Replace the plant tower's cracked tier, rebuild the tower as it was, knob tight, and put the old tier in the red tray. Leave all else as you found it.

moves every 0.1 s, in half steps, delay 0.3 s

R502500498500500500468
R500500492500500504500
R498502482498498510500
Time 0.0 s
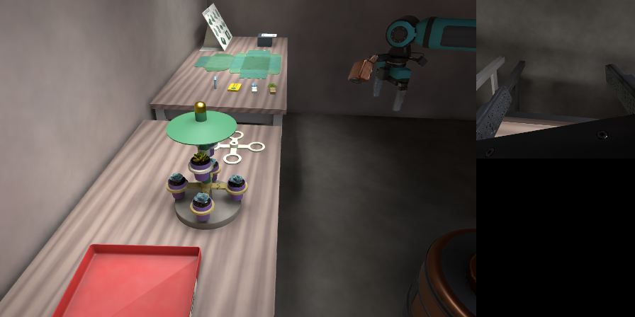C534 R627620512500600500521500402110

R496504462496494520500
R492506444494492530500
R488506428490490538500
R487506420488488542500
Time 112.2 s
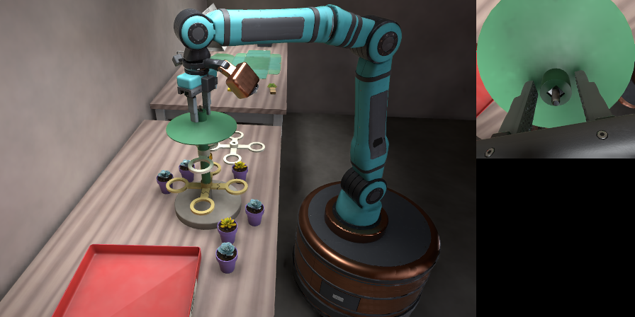C534 R474605458500600500555500583045

R502502502500500500494
hold
R502500500498500500494
hold
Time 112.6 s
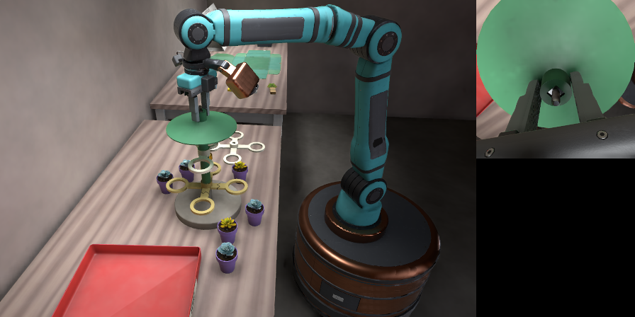C534 R474605458500600500555500583035

hold
hold
R502484502
R502462502
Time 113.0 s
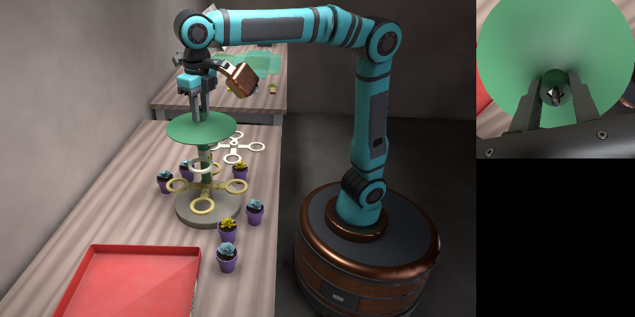C534 R474605458500600499555501583031

R502428502
R502402502
R498386504
R490386508
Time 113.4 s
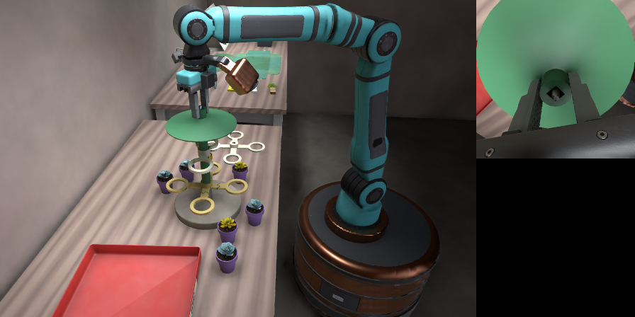C534 R474601458500600499555501583031

R470410520502502500500
R448442534502504500500
R424484550500506500500
R408516559500506500500
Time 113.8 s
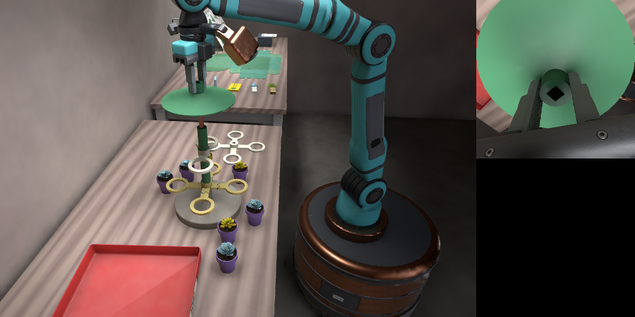C534 R473582458500600499555501583031

R402542563500506500500
R402558563500508500500
R408568565500508502500
R414574565500508502500
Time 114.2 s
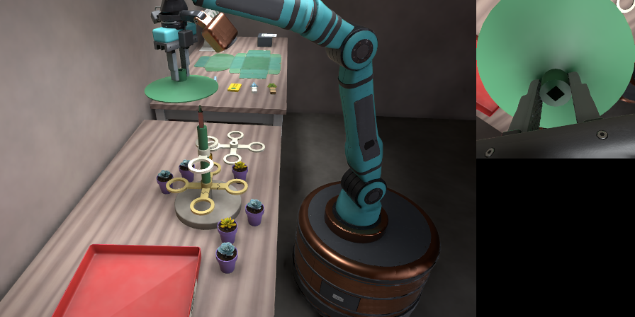C534 R460579467501600499558500581031

R424578570502508502500
R432584572502508500500
R442590576500508500500
R453594578500508500500
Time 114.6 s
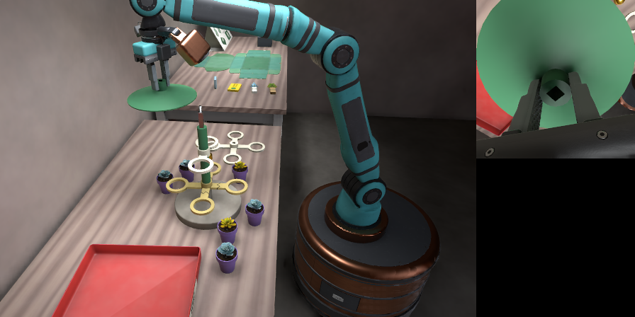C534 R443591478500600499562501579031

R467598580500510502500
R481600580500510500500
R493602582500510500500
R501602582500510500500
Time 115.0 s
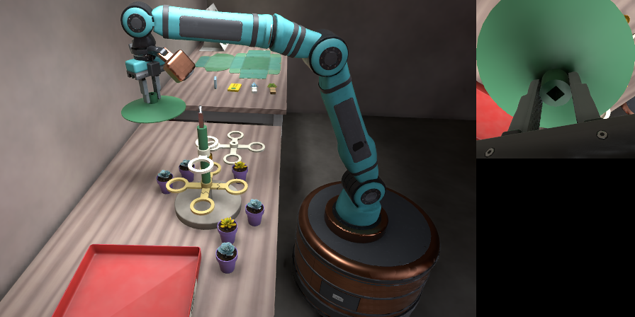C534 R433607491500600499566500576031

R505604580502510500500
R507604580502512500500
R505604578500510500500
R503604580500512500500
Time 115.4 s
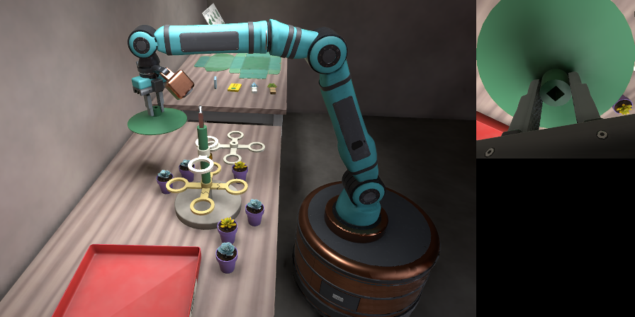C534 R431625505500600499570501571031

R499606578500510500500
R495606578500510500500
R492608574500510500500
R490608572500510500500
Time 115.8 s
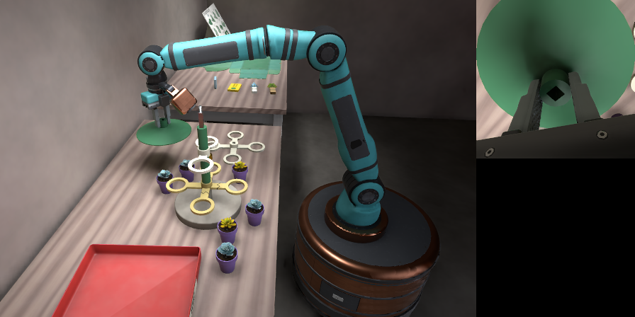C534 R432644519500600499575501566031

R490606568502510500500
R492600560502508500500
R494584544500506500500
R498566524500504500500
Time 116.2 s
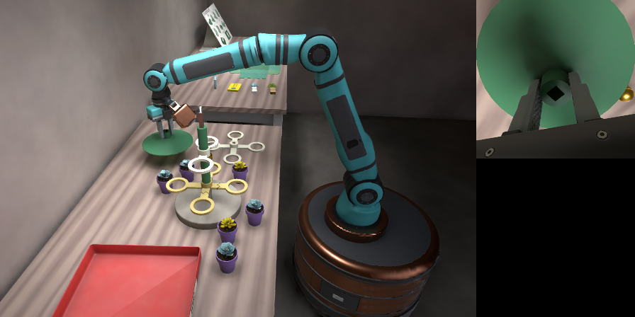C534 R430663533500600499579501562031

R500540510
R502524502
hold
hold
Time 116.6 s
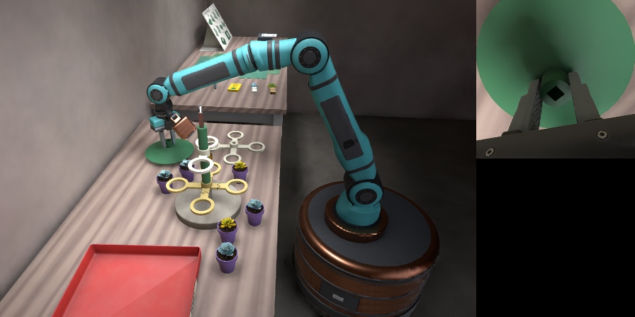C534 R429678540500600499581500559031

hold
R502502498500500500514
hold
hold
hold
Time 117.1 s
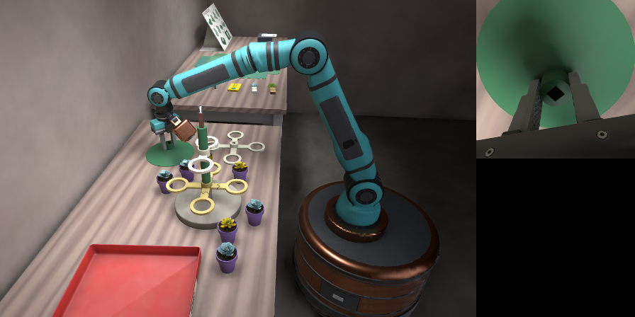C534 R429679540500600499581500559031

R502492500
R502476500
R502446500
R502416498
R502390496
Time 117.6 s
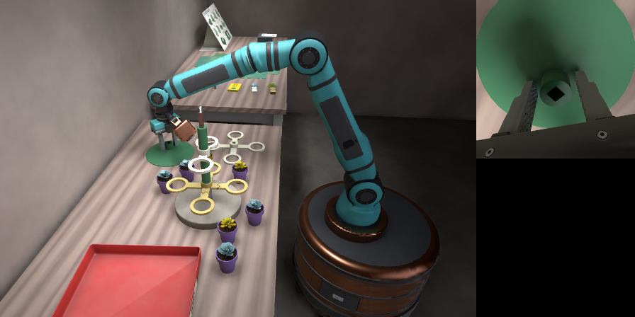C534 R429680540500600499581500559045

R504376492
R508370486500498500500
R510368478500496500500
R514372468500494500503
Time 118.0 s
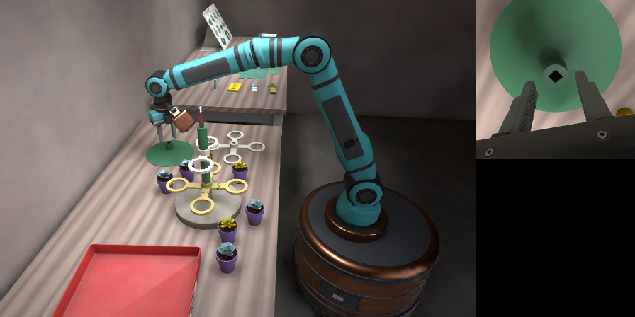C534 R429667540500600499581500559045

R518374456500494500500
R524386440500492500500
R531400422500488500500
R537424404500484500500
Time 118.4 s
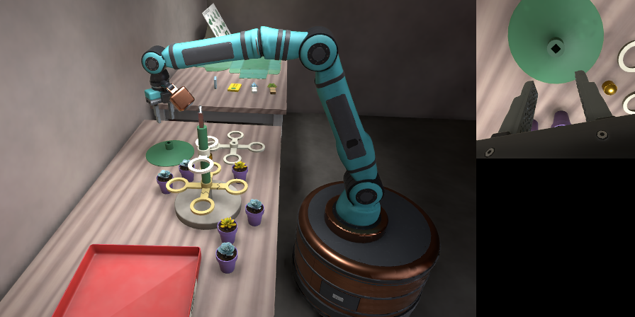C534 R430644537500600499580500560048

R545446388500482500500
R547462380500482500500
R547470376500482500500
R545470376500480500500
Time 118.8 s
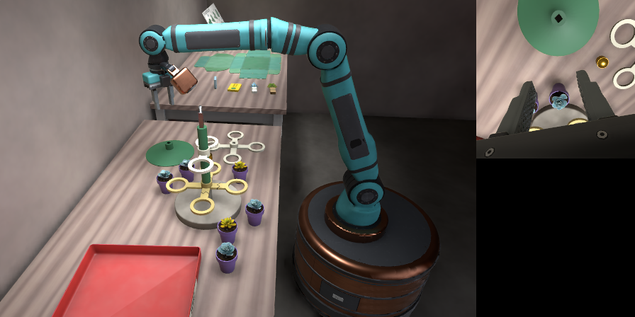C534 R434626525500600499576500565048

R541468376498480500500
R539462376498482500500
R539458378498482500500
R545456382500484500500
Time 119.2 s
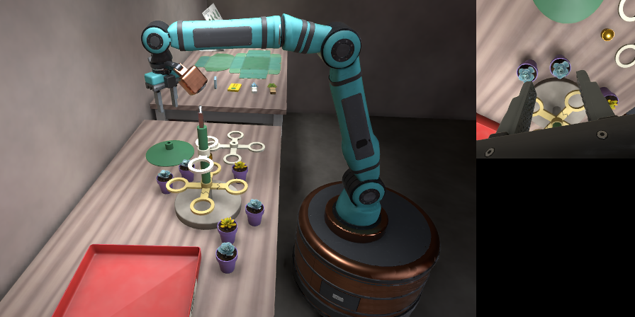C534 R442620504501600500568500573048

R559456388500486500500
R577460398
R593464411498496500500
R599472423498498500500
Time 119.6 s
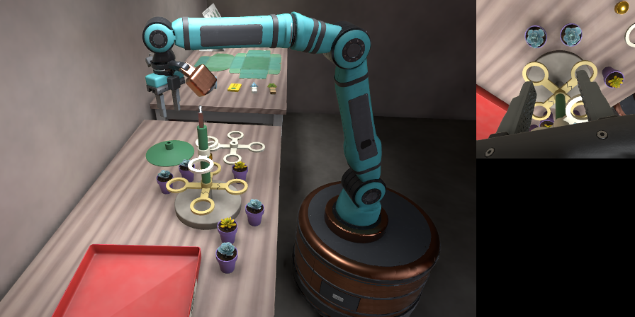C534 R448613482500600500559500580048

R600482431
R582500445
R558518462
R532522482
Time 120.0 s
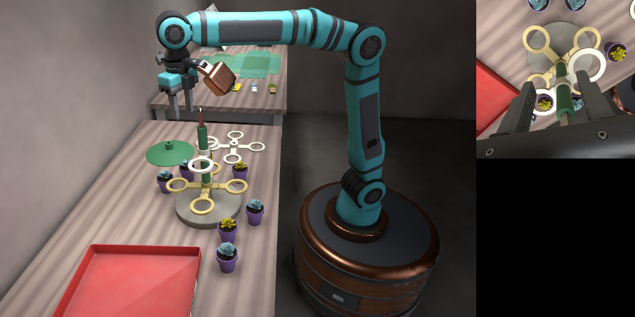C534 R462606466500600500556500583048

R514518494
hold
hold
hold
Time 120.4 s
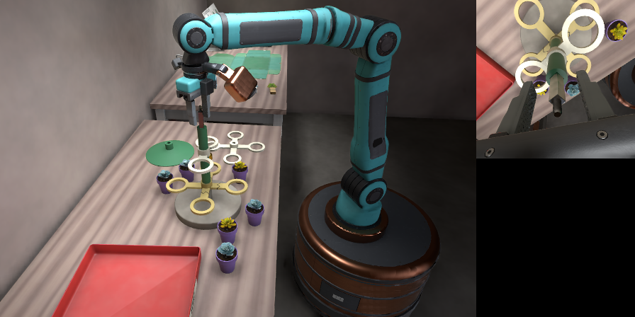C534 R474608458500600500556500583048

R502510502
R502522502500498500500
R502534502
R502536500
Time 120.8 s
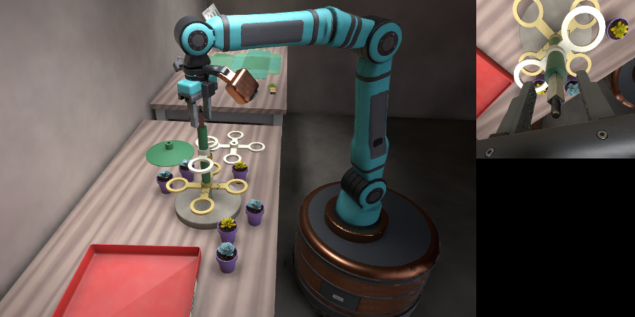C534 R474608458500600499556500583048

R502530500
R502520500
hold
hold
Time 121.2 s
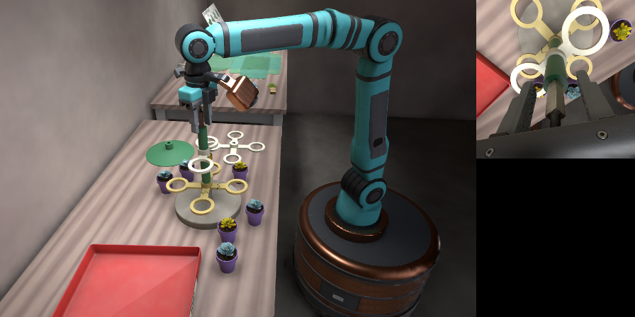C534 R474614458501600499555500583048

hold
R502502502500500502494
hold
hold
R502500500
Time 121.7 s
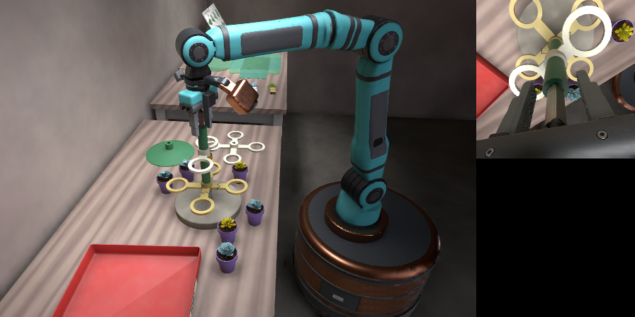C534 R474615458501600499555500583048

hold
R502500500500500500494
hold
R502500500500500500494
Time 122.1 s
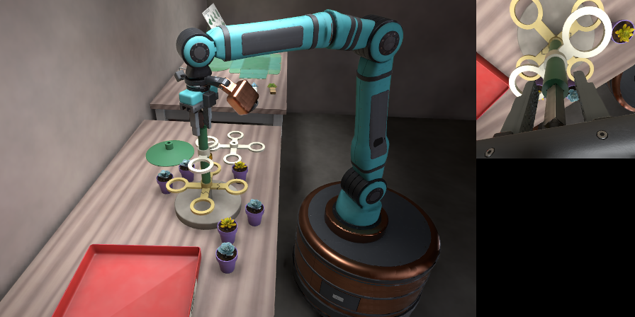C534 R474616458500600499555501583042

hold
R502500502500500500494
hold
R502502502500500500494
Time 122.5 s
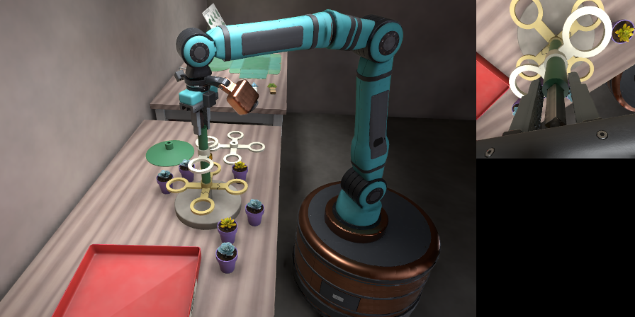C534 R474615458500600500555500583030

hold
R502502500500500500494
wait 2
R502484500
R502462500
R502428500
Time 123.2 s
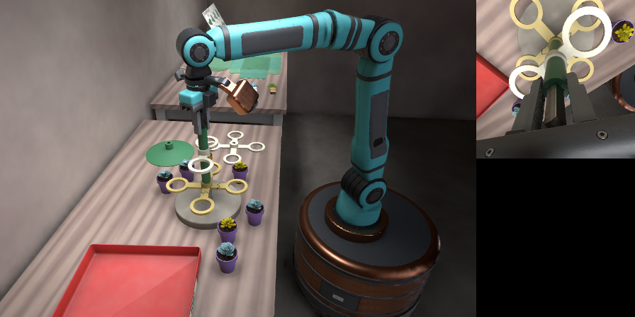C534 R474615458500600500555500583026

R502402502
R502382502
R502374502
R502376500
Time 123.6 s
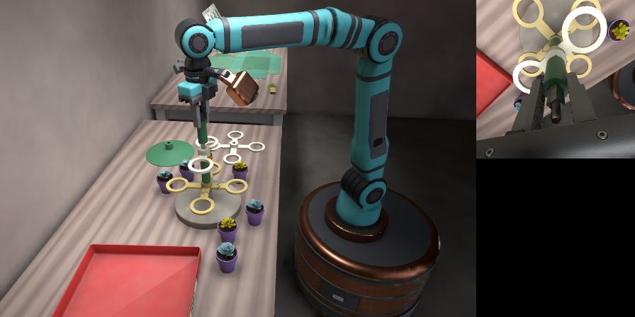C534 R474608458500600500555500583026

R502390502
R502422512500502500500
R502456526
R502500550500506500500
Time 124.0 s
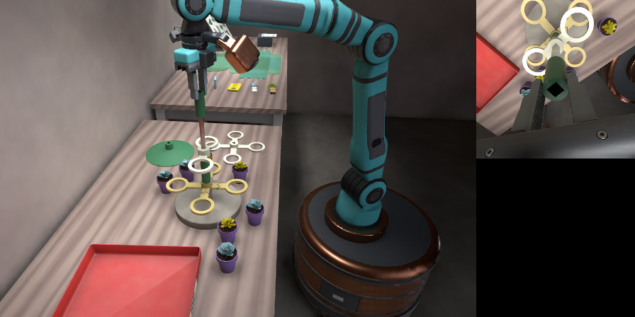C534 R474586458500600499555501583026

R502534570500508500500
R503566588500512500500
R505584592500514500500
R507600588500514500500
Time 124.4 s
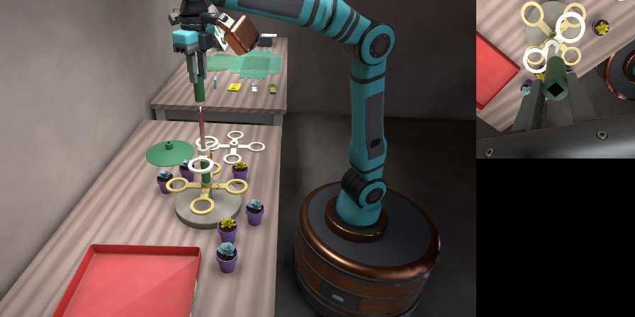C534 R474580463500600499557500582026

R511606582502516500500
R516614570502516500500
R520618560502518500500
R520624552500516500500
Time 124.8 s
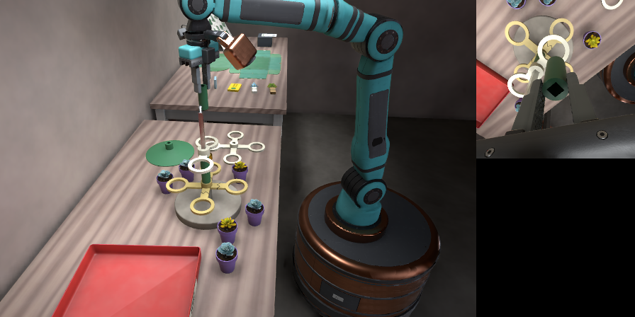C534 R475594478500600499563501577026

R522624550500518500500
R520622554500518500500
R520618558500516502500
R516618562500514502500
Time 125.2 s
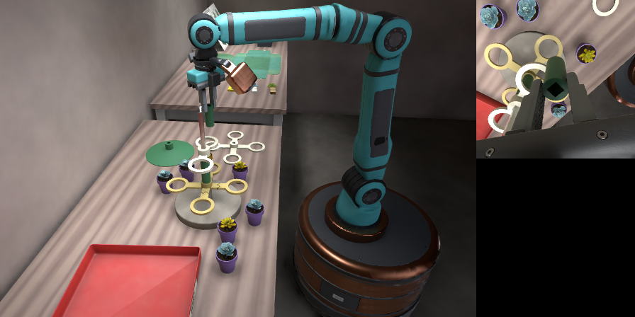C534 R478615489500600500571500570026

R514620560500514500500
R510624550500512500500
R508628538500508500500
R506628524500504500500
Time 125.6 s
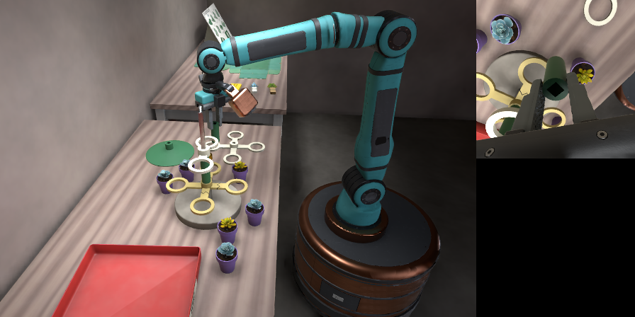C534 R480636499500600499578501563026

R506624514
R504604506500502500500
R504582504
R502552502
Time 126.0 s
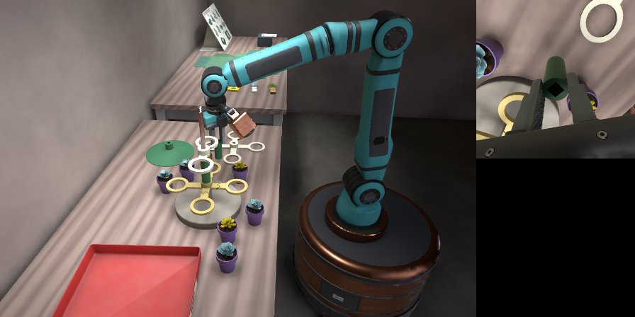C534 R481658505500600499581500559026

R502530500
R502512500
hold
hold
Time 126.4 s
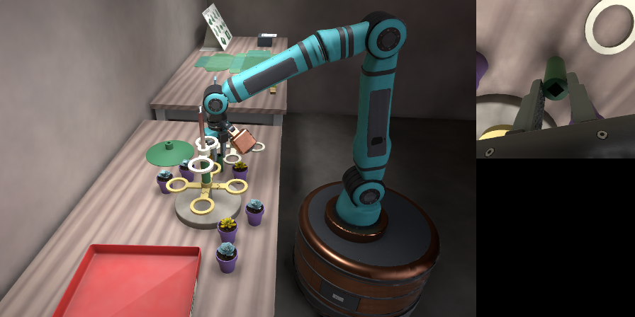C534 R482672506500600499581500559026

R500504500500500500515
hold
hold
hold
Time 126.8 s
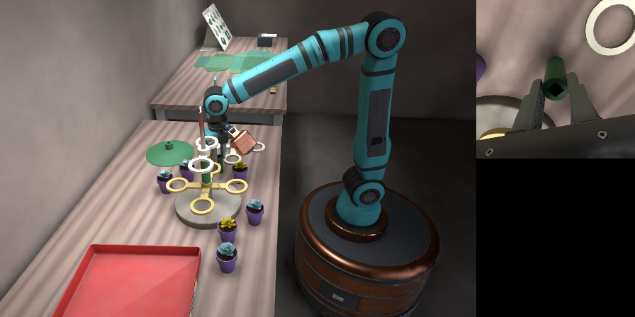C534 R482673506500600499581501559029

R502490500
R502474500
R508450496500502500500
R520428488500508500500
R540414472500518500540
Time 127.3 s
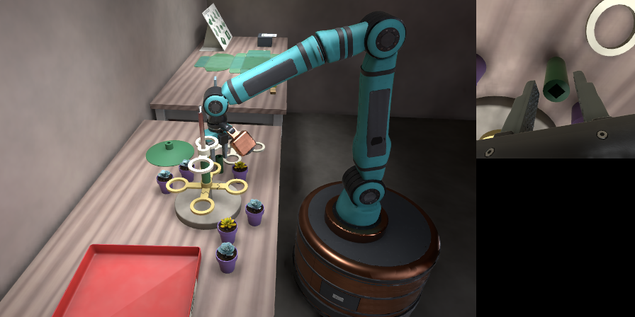C534 R482673506500600499581500559041

R560414456500530500540
R576420442500536500535
R582430433500540500500
R577434420500538500500
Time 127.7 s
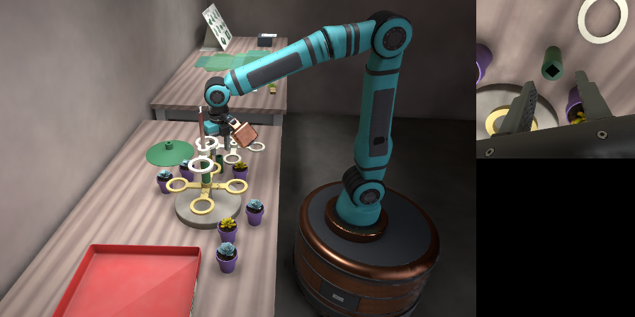C534 R484662504500600499583500555056

R565436410500534500500
R551436400500528500500
R537438392498522500500
R525440388498518500500
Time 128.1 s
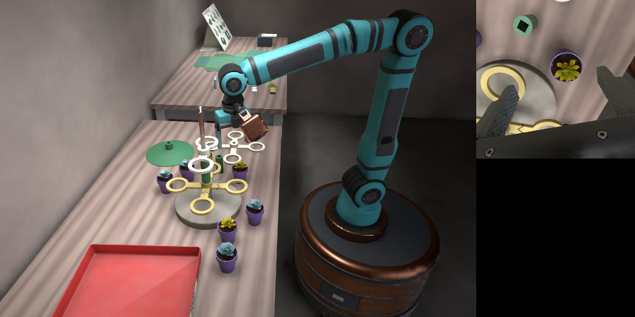C534 R497649493500600500594501535091

R511442384498514500500
R499442386498514500500
R485440388498516498500
R465436396498522500500
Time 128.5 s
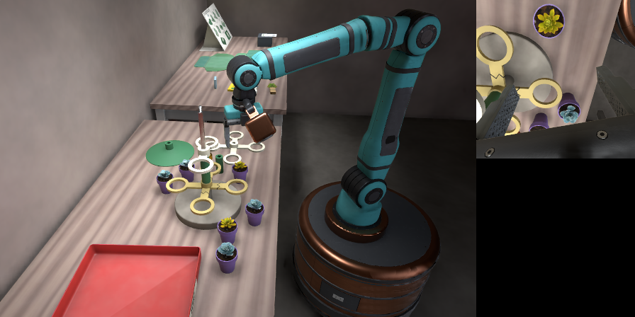C534 R504637475499600500598501520091

R445434408500530500500
R422438425500536500500
R406442445498540500500
R398458463498540500500
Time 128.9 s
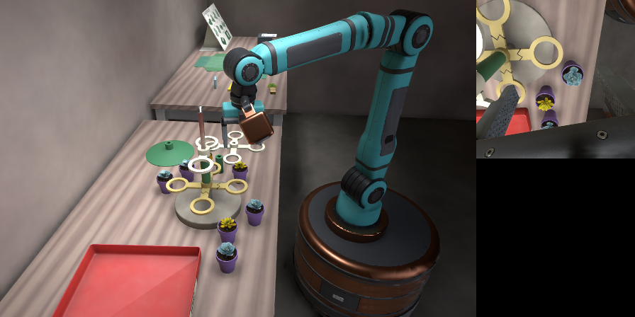C534 R502627456500600500600500510091

R398476475498540500500
R410508481500534500500
R430540488500528500500
R454560492500518502500
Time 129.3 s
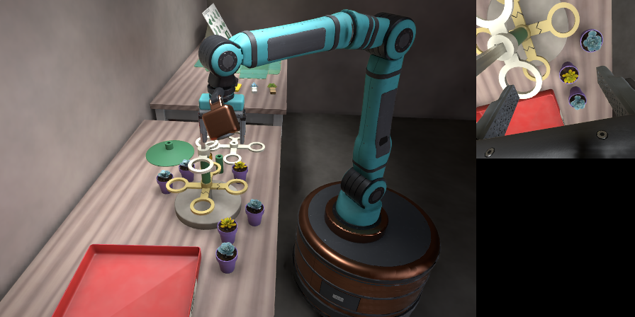C534 R488616445500600500599500487091

R476560498500510502500
R492546500
R500526502
hold
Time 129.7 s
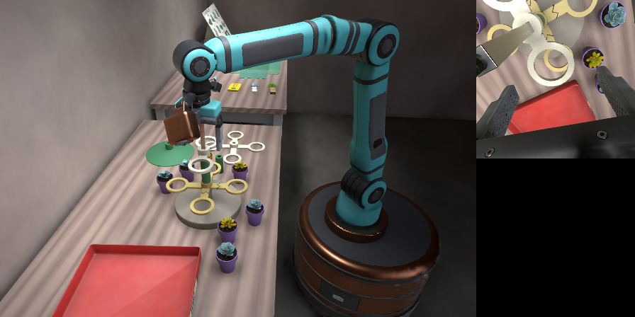C534 R474620442500600500595500469091

hold
hold
R502514500
R502528500
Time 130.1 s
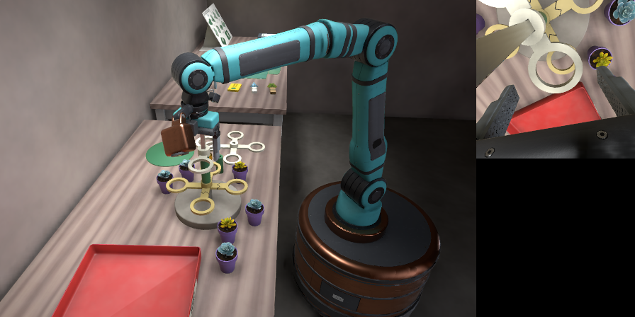C534 R473626442500600500595500467091

R502542502
R502546502
R502538502
R502526500
R502514500
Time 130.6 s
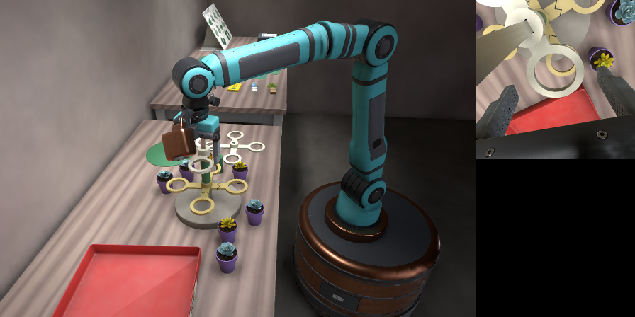C534 R473630442500600500595500468091

hold
R502502502
R502500502500500500494
hold
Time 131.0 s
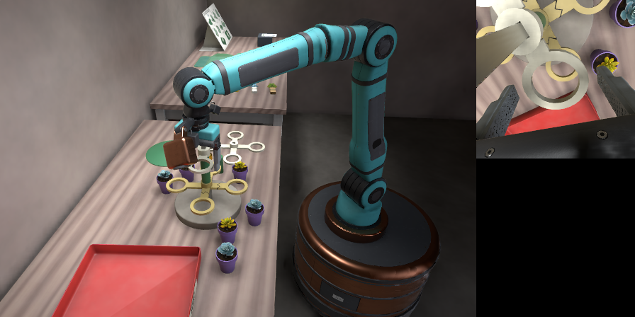C534 R473635442500600500595500468091

hold
R502500500500500500494
hold
R502500500500500500494
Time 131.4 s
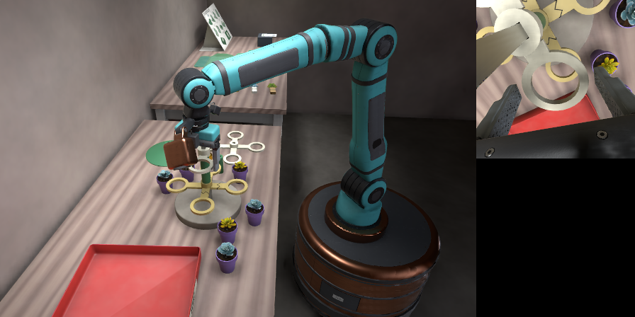C534 R473635442500600500595500468085

hold
R500500502500500500494
hold
R502500502500500500494
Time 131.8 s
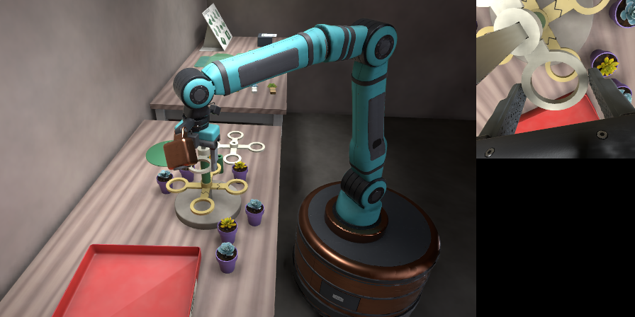C534 R473635442500600500595500468073

hold
hold
hold
hold
